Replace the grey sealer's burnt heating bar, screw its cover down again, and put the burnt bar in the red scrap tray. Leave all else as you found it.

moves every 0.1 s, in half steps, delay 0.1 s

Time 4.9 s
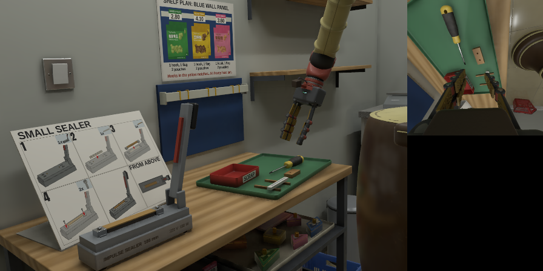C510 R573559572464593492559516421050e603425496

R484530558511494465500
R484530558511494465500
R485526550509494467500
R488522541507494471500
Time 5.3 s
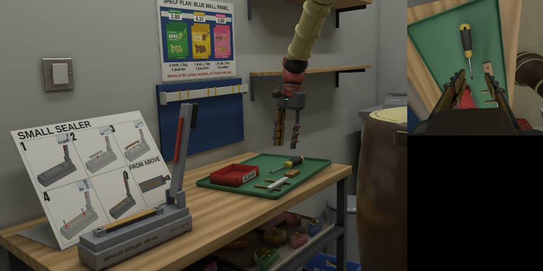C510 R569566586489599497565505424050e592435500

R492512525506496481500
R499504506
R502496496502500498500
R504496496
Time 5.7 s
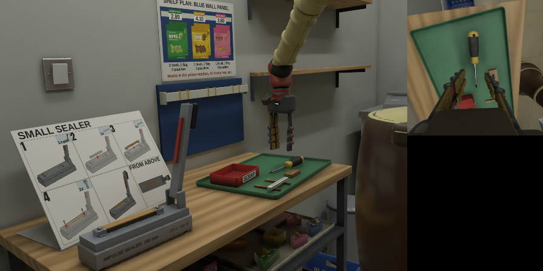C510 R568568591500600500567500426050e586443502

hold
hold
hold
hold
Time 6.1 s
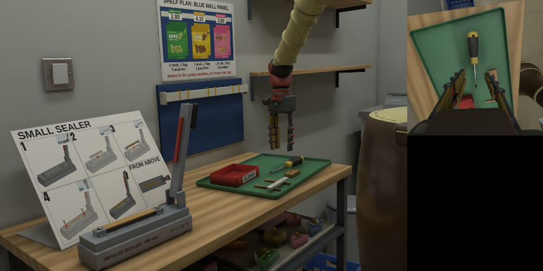C510 R568569591500600500567500426050e585443502

R499492494
hold
R499494494
hold
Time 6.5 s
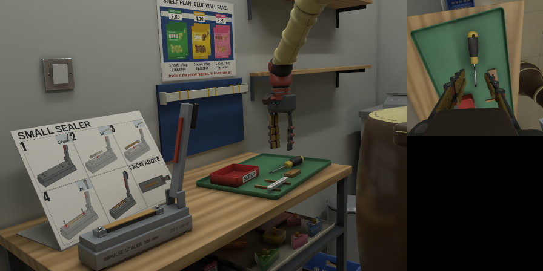C510 R568568591500600500567500426050e585442502

hold
hold
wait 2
R515506513
R533518529
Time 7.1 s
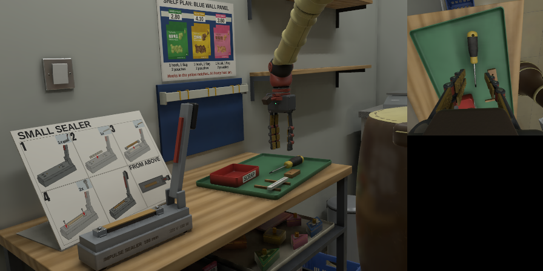C510 R568568591500600500567500426050e585442502

R548528543500498500500
R551532549
R546536544500498500500
R535536531
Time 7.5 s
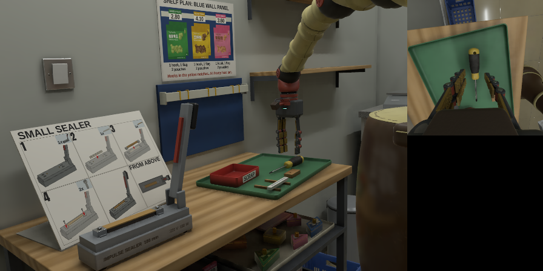C510 R578575600500600499568499427050e590456506

R522536516
R508536503
R500530498
R500522496
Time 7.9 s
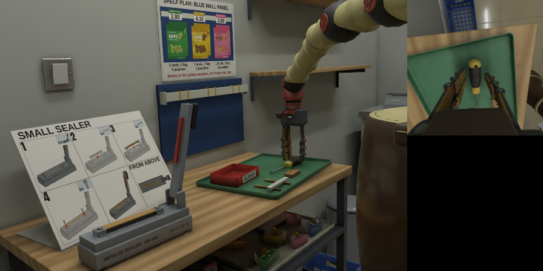C510 R582584604500600499568499427050e593471508

R500510496
hold
R499494494
hold
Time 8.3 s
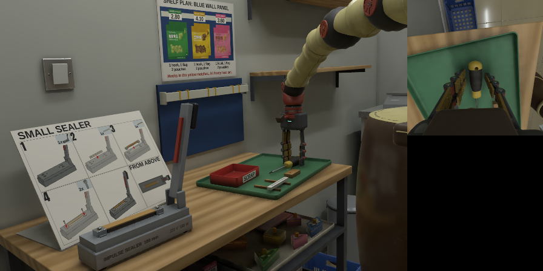C510 R582586605500600499568500427050e593475508

hold
hold
R499496494
R499496494500500500479
hold
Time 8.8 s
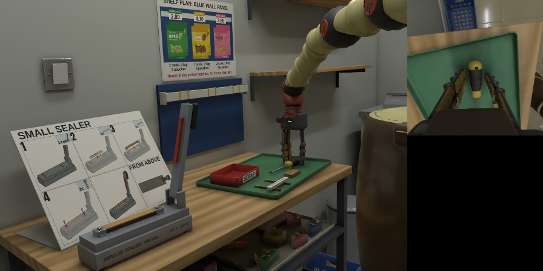C510 R582587605500600500568500427050e593475508

hold
hold
hold
hold
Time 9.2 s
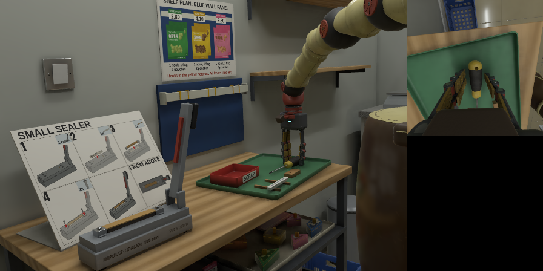C510 R582587605500600499568499427048e593475508

hold
hold
hold
hold
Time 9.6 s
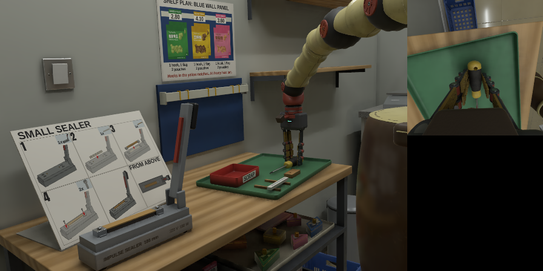C510 R582587605500600499568499427032e593475508

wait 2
R499478494
R499464494504498500500
R497454494512492501500
R495456488520486502500
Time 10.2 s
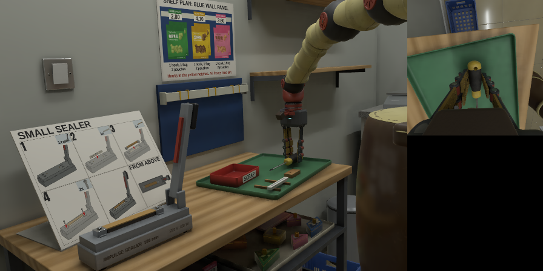C510 R582583605500600502569501428032e593470508

R495454488526482501500
R493452491528480501500
R493452491530478501500
R493452491532478499500
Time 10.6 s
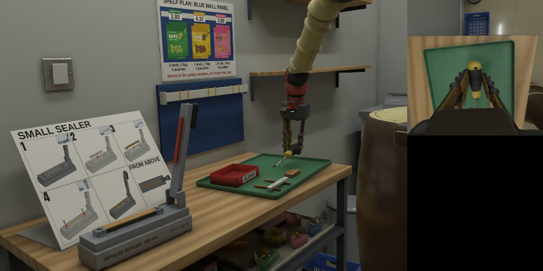C510 R580574603498598522578515440032e593447504

R493452491532478497500
R493454491530480497500
R493456491532480497500
R493460491532480495500
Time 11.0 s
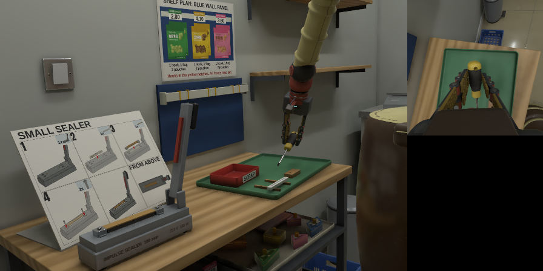C510 R579565602494590543587526458032e593430497

R491462491532480495500
R491464493533482493500
R493468493533482491500
R495470492533484491500
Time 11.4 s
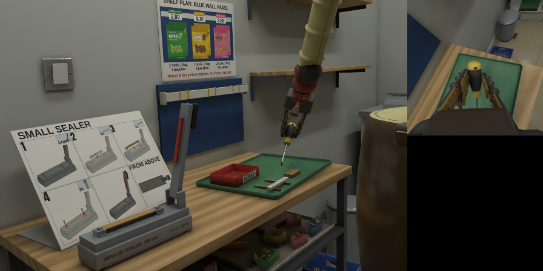C510 R577557601491577563593529477032e593422491

R495472492533484491500
R493476491533484491500
R493478491535486489500
R493482491535488489500
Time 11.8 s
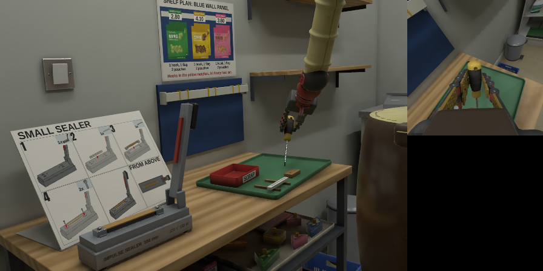C510 R576552599488560579596526495032e593421489

R493486493535488487500
R491488493535488487500
R491490493535490487500
R493494491535492487500
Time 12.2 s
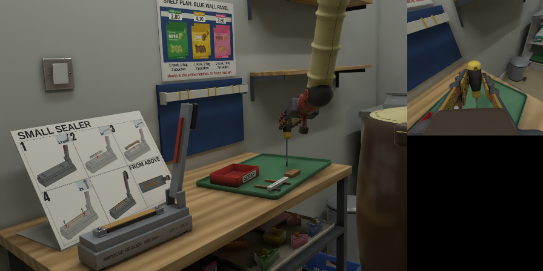C510 R574550598485540591598516509032e592426490

R493498491537492486500
R493500493537494484500
R495506492529496487500
R499512494
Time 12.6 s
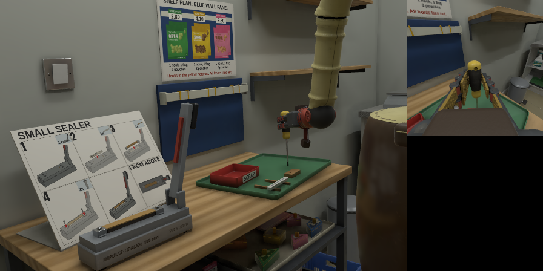C510 R573550596484517597599501516032e590438492

R500514498
R500510500
R501508492496500500500
R502508484488500499500
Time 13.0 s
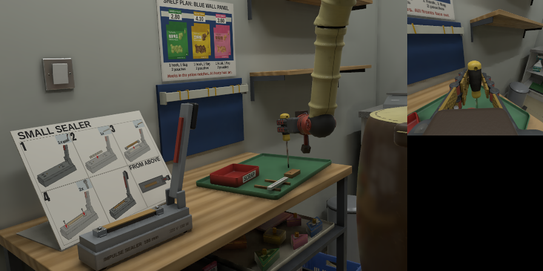C510 R573552596484514598599499517032e590443494

R504506478476500496500
R503506474463500496500
R504506476459500494500
R504506478459500494500
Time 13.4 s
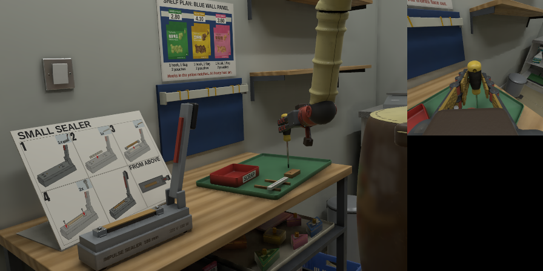C510 R573552593484531594599500517032e590434491

R504506482459500494500
R502506484459500494500
R501504488459500494500
R499504490459500496500
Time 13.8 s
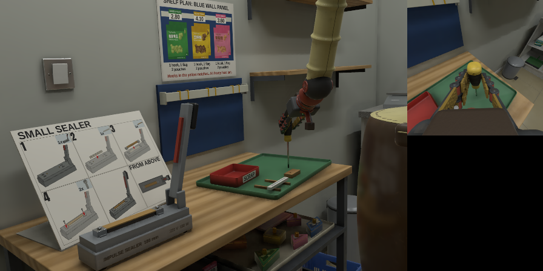C510 R574552591487556582599499517031e591421487

R499502494459500496500
R500502498459500494500
R500502500459500494500
R498502500459500496500
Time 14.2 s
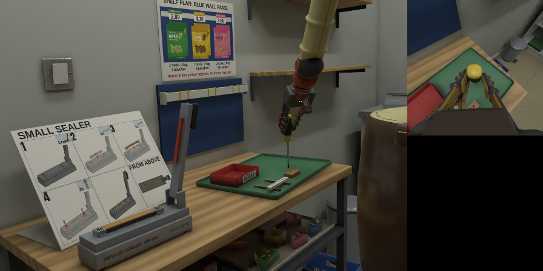C510 R574551592490578562598499517031e591415485

R498500502459502496500
R496500502461502494500
R496500504461500494500
R496500504461500496500
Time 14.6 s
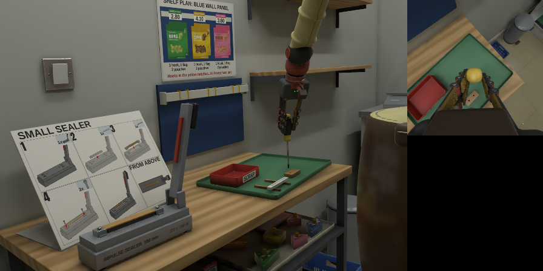C510 R573551593495592538599499517031e591416489

R498500504461500496500
R499500506461500496500
R498500504465500495500
R498502502474500497500
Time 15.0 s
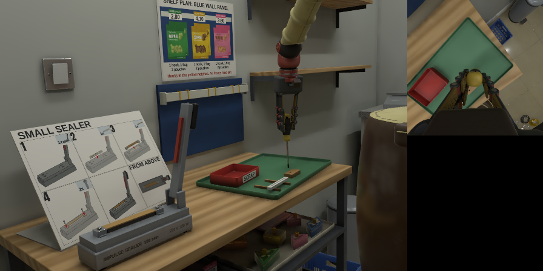C510 R573551595499599511599499517031e589427496

R498502498482500498500
hold
hold
hold
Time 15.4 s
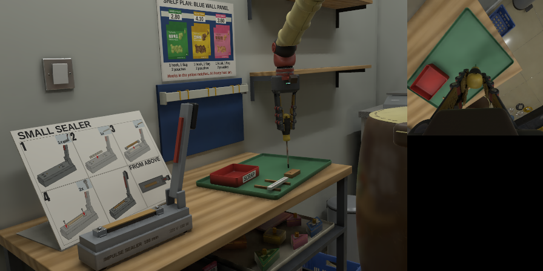C510 R573551596501600500598499517031e589437501

R500502496500502502490
R500502498500502502490
R500502498500500502490
hold
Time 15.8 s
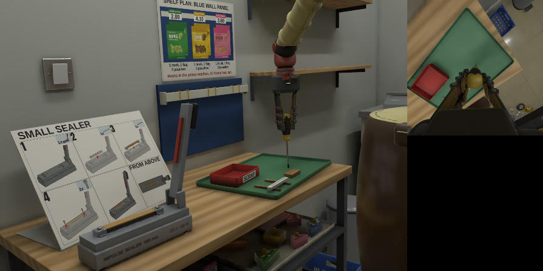C510 R573551596500600500599500517031e589437501

R498502496500500500500
hold
hold
hold
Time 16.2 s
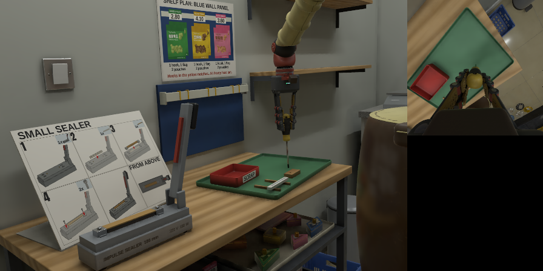C510 R573551596501600500599499517031e588437501

R502494478513506505500
R504486457525512508500
R500476436529514509500
R493466424529514509500
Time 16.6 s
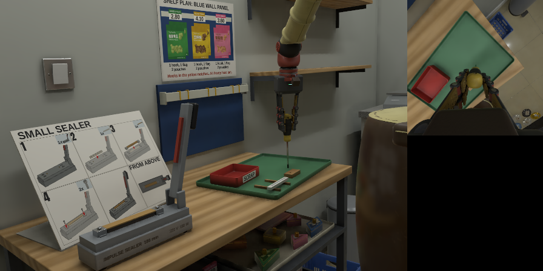C510 R573551590498599512599501512030e589426496

R485470411531514509500
R478482398531514511500
R475494392532514515500
R475506392530514517500
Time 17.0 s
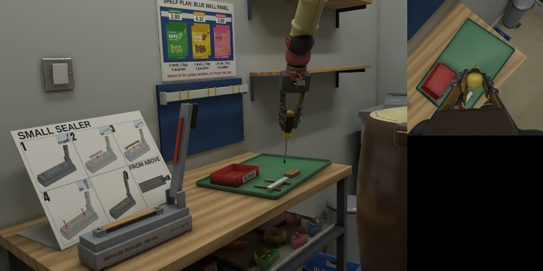C510 R570546571492593536600507502030e590404479

R475514392528514519500
R477518392528512521500
R473522392528510523500
R476526394529510525500
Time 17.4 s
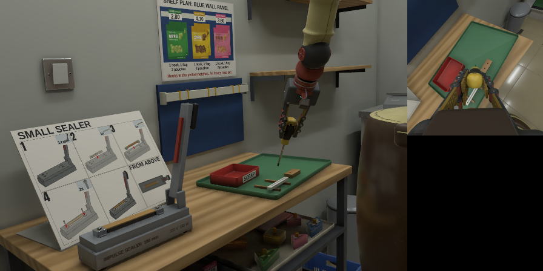C510 R564550548484581557597522496030e588398467

R474528396527508528500
R474530396525506530500
R472524396517506530500
R464510397503504528500
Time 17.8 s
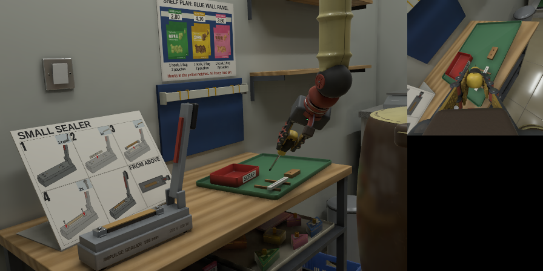C510 R559556525473564572591542496030e582406465

R456496400490502525500
R454490400484502526500
R454490400484502526500
R454490402482500524500
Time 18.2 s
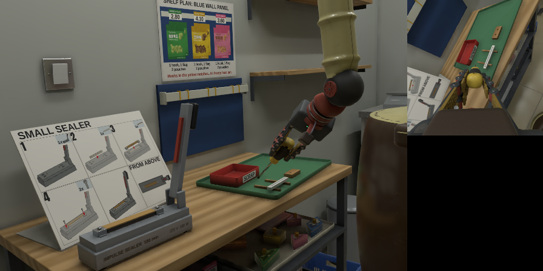C510 R549556504464563569581558490030e574408460

R456492402480500524500
R456490402480500524500
R458490400478500524500
R460490401476500524500
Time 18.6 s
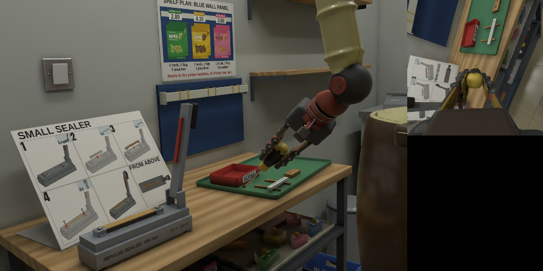C510 R540554482453565561570569480030e566406450

R460490401476500524500
R458490404474500525500
R454490404472498523500
R445486411472498523500
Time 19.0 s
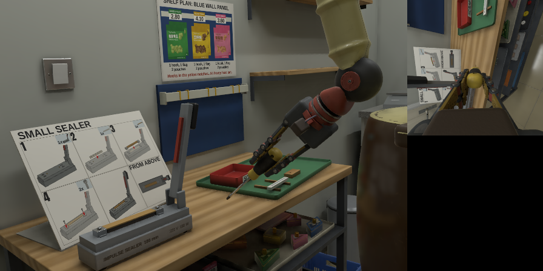C510 R531553461443566549557575466030e559405439

R434484418470498521500
R421484427470498519500
R412478440469500515500
R403468457470502505500
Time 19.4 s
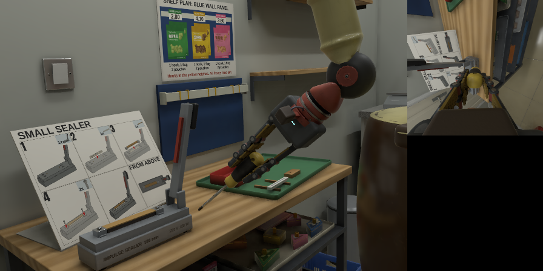C510 R516550444433566535546574451030e553402427

R399458472469504493500
R396452484468506483500
R397450492469510475500
R395448496473510472500
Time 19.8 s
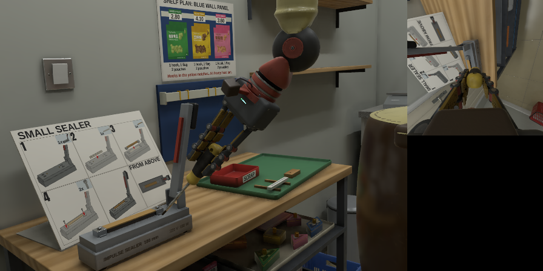C510 R495542439440577522548557434030e556389416

R395450498477510472500
R396454502479512470500
R396458502481514470500
R394464500481514470500
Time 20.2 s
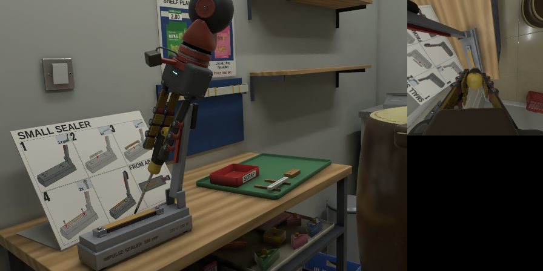C510 R472533439461591512552533421030e555382413

R398472500483514470500
R402484502487514469500
R412496505489516469500
R428506507489516469500
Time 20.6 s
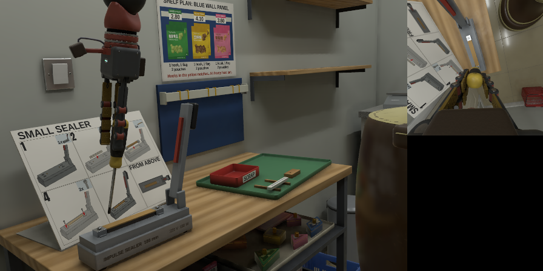C510 R450529439485599504548511413030e539389415

R452506507492512475500
R482502504
R502494500500502500500
hold
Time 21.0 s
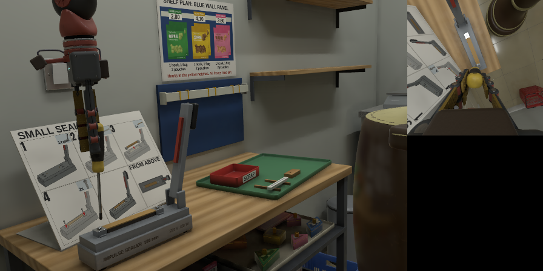C510 R441531441501600500542499409030e525402418

hold
R500498498
hold
R498500500
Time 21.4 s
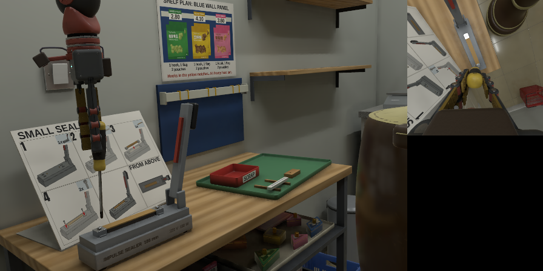C510 R441531441500600500542500409030e526401418

hold
R504496500
hold
hold
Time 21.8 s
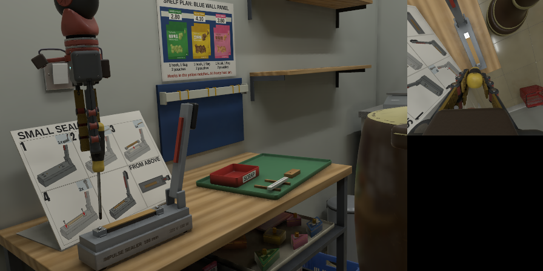C510 R441531441500600500542500409030e525401418

hold
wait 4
R504494500
R508492499
hold
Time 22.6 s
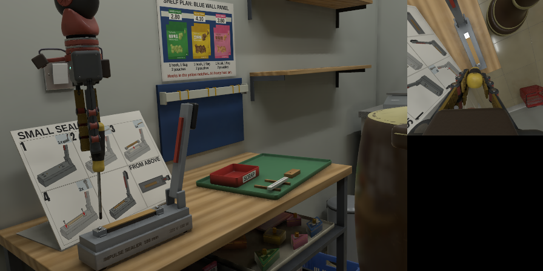C510 R441531441500600500542500409030e525401418

R506494499
hold
hold
hold
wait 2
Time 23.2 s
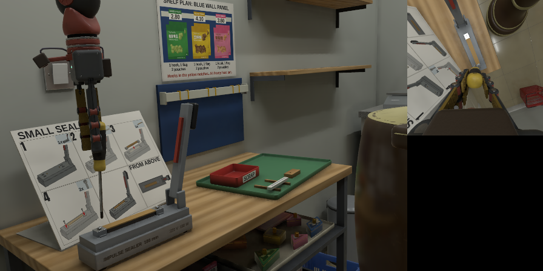C510 R441531441500600500542500409030e526401418

hold
R498496484
R495500468500502500500
R495504468502504500500
R496508478500504500500
